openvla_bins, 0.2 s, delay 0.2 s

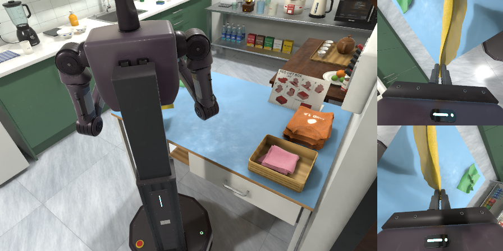R -118 -283 1393, 0 43 90, -16 -89 42, 4. L -338 -249 1378, -1 42 91, 16 90 -41, 6. Base. Camera 1739, -6 -77 -63

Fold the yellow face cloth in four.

128 128 128 128 128 128 4 128 128 128 128 128 128 17 128 128 128
